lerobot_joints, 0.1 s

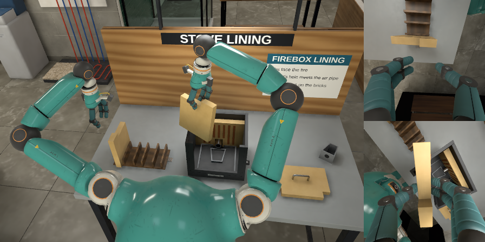R joints 155 52 -87 84 137 -99 101, 400 -28 365, 0 12 -99, 85 -51 -6, 21, tips 0 -19 145, 12 19 146, -12 19 146. L joints 149 102 -97 106 -62 110 -143, 385 379 267, 1 0 -100, -100 0 -1, 43, tips 0 31 145, 12 -30 146, -12 -30 146. Torso joints 425. Base. Camera -442 -158 1038, 73 17 -66, 17 -98 -7
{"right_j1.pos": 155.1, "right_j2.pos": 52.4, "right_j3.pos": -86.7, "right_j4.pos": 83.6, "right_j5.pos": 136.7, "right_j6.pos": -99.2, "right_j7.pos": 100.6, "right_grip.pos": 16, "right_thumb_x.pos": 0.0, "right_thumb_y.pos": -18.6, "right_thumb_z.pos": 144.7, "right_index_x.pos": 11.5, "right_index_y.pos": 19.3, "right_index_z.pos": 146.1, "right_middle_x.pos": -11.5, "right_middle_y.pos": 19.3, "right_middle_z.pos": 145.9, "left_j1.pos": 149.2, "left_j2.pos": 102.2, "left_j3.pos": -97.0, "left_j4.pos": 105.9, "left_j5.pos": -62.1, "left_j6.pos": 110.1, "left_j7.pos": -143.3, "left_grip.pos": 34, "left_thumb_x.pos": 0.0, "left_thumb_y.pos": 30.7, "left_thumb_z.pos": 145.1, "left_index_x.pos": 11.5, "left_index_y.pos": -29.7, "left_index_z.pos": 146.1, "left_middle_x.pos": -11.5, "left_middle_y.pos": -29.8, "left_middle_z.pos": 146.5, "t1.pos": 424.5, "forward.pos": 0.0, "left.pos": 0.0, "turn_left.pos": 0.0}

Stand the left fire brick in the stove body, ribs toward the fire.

{"right_j1.pos": 155.0, "right_j2.pos": 58.6, "right_j3.pos": -87.3, "right_j4.pos": 89.2, "right_j5.pos": 137.6, "right_j6.pos": -98.7, "right_j7.pos": 116.5, "right_grip.pos": 5, "right_thumb_x.pos": 0.0, "right_thumb_y.pos": 7.0, "right_thumb_z.pos": 132.8, "right_index_x.pos": 11.5, "right_index_y.pos": -1.6, "right_index_z.pos": 138.0, "right_middle_x.pos": -11.5, "right_middle_y.pos": -0.6, "right_middle_z.pos": 138.0, "left_j1.pos": 149.0, "left_j2.pos": 102.2, "left_j3.pos": -97.2, "left_j4.pos": 106.0, "left_j5.pos": -62.2, "left_j6.pos": 109.9, "left_j7.pos": -143.3, "left_grip.pos": 35, "left_thumb_x.pos": 0.0, "left_thumb_y.pos": 30.8, "left_thumb_z.pos": 145.0, "left_index_x.pos": 11.5, "left_index_y.pos": -29.8, "left_index_z.pos": 146.1, "left_middle_x.pos": -11.5, "left_middle_y.pos": -29.9, "left_middle_z.pos": 146.4, "t1.pos": 425.4, "forward.pos": 0.0, "left.pos": 0.0, "turn_left.pos": 0.0}
